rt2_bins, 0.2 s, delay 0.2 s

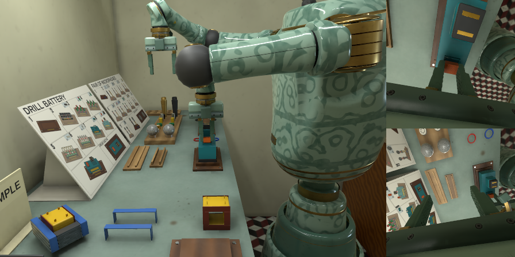R 520 -219 1110, 0 0 -100, -100 1 0, 73. L 362 -58 899, -1 -1 -100, -100 0 1, 23. Base. Camera 366 833 1198, 4 -96 -29, -100 -4 -3

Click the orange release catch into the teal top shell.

0 128 128 128 128 128 128 86 128 128 127 128 128 128 255 128 128 128
